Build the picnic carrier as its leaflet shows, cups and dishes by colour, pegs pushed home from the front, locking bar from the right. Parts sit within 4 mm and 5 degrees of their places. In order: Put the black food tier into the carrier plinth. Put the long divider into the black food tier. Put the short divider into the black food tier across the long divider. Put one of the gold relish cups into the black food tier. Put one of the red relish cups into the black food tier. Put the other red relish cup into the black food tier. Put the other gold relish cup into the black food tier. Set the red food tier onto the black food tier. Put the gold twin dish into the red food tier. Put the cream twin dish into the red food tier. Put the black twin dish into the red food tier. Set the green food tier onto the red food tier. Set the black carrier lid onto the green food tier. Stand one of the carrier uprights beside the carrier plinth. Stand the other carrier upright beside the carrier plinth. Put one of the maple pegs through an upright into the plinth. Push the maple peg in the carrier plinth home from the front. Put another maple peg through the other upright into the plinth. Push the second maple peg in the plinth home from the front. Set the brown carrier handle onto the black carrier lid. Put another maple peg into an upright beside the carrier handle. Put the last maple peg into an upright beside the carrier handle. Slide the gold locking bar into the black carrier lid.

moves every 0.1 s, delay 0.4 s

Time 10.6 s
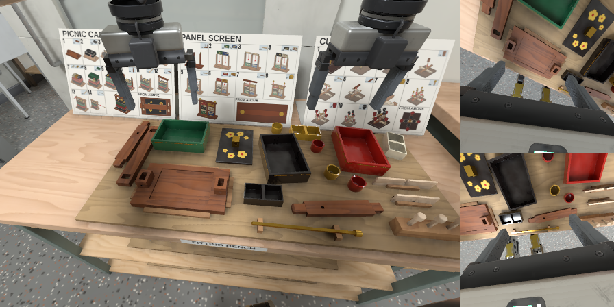C546 R555548328500600500600500495110e612512288 L467550332500600501598500518110e413507285 E490546

R499515505501532500460 L444513483500500500460e468508463
R499515505500533500483 L444512483499500500483
R499515505500533500500 L446512483
R499515505500533500500 L450512485
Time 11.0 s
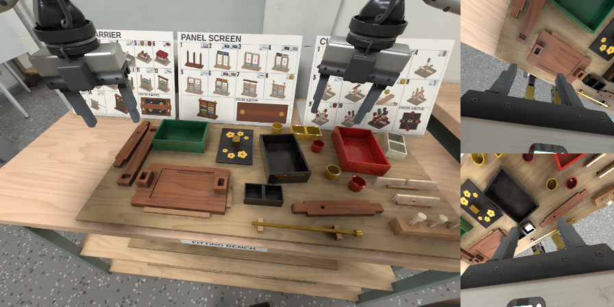C546 R555556331500600500582500443056e612513288 L440556324500600501598500517056e390514269 E490546

R499515506500533500500 L457510487
R500515506500533500500 L470507491
R500516505500533500500 L482504495
R500515505501533500500e499500501 L492502498
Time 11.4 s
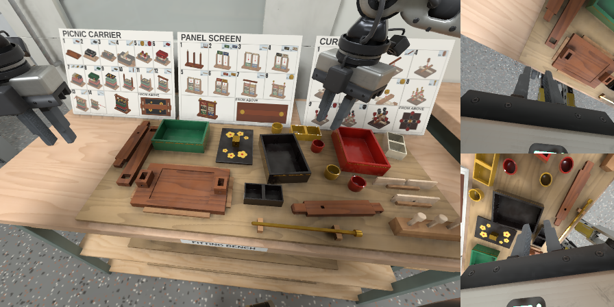C546 R554562332500600500550500414024e611515289 L418561318501600500598499518024e381517256 E490546

R499515505501532501500
R499514505500532501500 L499500500
R499515505500533500500
R499516505500533500500
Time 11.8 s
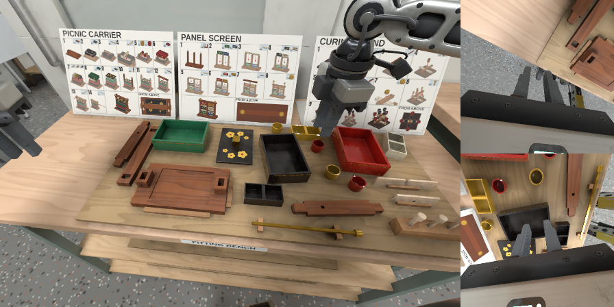C546 R554569335501600500496500400024e610516291 L404564313500600500598500517024e377520247 E490546

R499515505500533500500
R500515506500533500500
R500515506500533500500
R499515505500533500500e496500504
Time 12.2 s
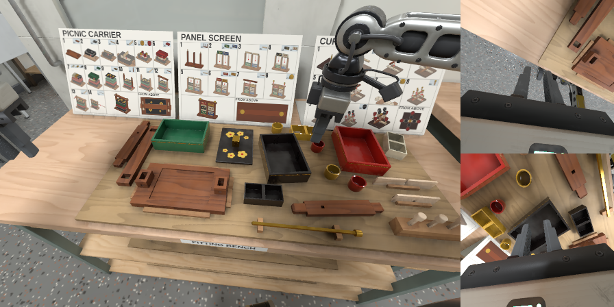C546 R554575337500600500454500411024e610518292 L403564313500600500598500517024e377520247 E490546

R499515504500532500500
R499513504501529500500
R500512504500525500500
R500508503500518500500
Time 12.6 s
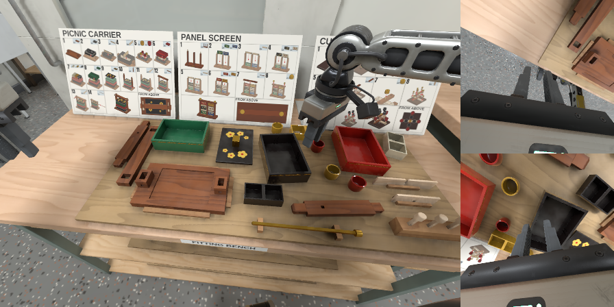C546 R553583340500600500414500449024e608520294 L403564313500600500598500518024e377520247 E490546

R499505502500511500500
R499502501500505500500
hold
hold
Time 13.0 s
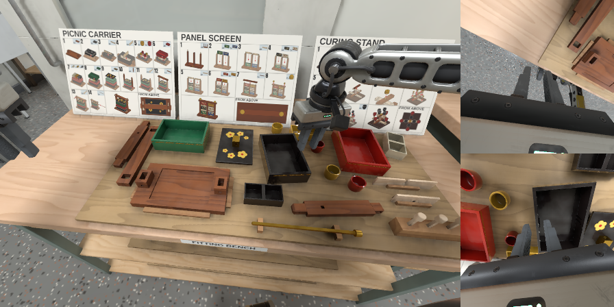C546 R553588341500600500401500485024e607521295 L403565313500600500598500518024e377520247 E490546

R501505499
R501512499
R501520499500501500500
R500523500
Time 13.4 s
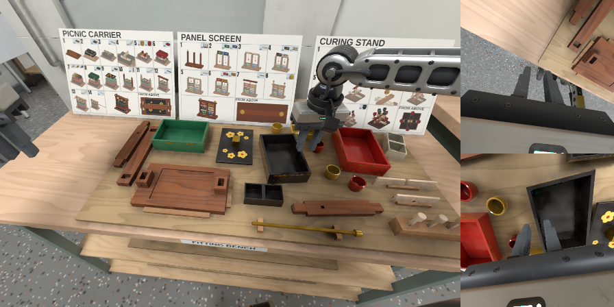C546 R553589342500600500400500495024e607522295 L403565313500600500598500518024e377520247 E490546

R500519500
R500512500
R500506500
R500503500501500500476
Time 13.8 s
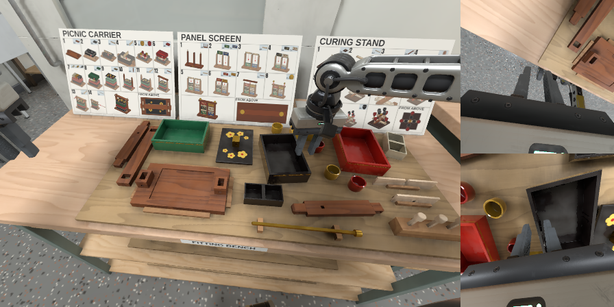C546 R553594342500600500400500496024e606523296 L403565313500600500598500518024e377520247 E490546

hold
hold
hold
R500499500
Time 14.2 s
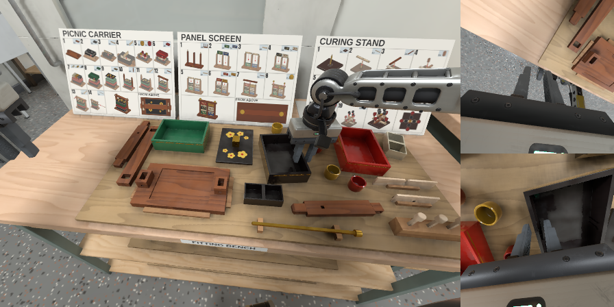C546 R553600342500600500400500496024e606526296 L403565313500600500598500518024e377520247 E490546

R500494500
R500486500
R499473500500499500500
R495464500500495500500
R476473498500485500500e488486509
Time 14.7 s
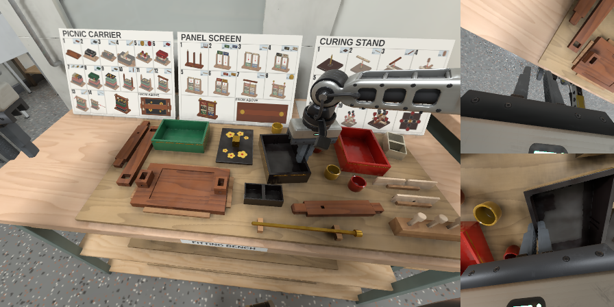C546 R553600341500600500400500496005e606526296 L403565313500600500598500518024e377520247 E490546

R456488495500474500500
R445497495500470500500
R442499495500470501500 L500500500
R442499495500470501500
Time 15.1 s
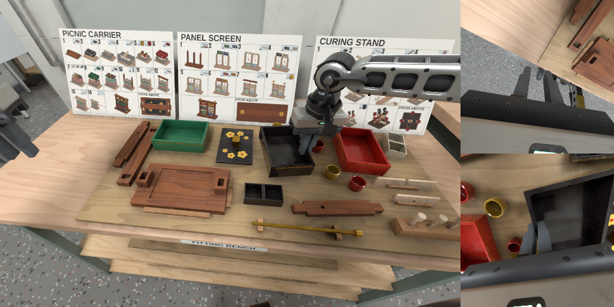C546 R553590342500600501400500493005e607522295 L403565313500600500598500518024e377520247 E490546

R442499495500470501500
R442500494500470500500
R442500494500470500500e450499514
R442500495500469501500
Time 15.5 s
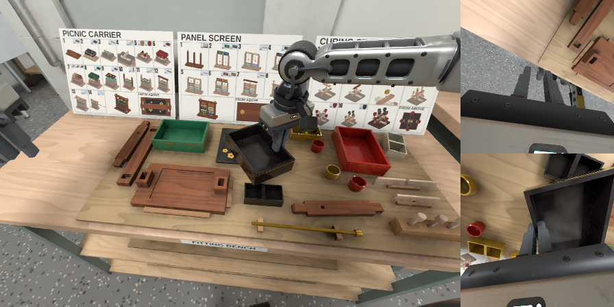C546 R531587339501600500412501453005e593520305 L403565313500600500598500518024e377520247 E490546

R444499495500470501500
R449499495500473501500
R456499496501477501500
R470500497500484500500
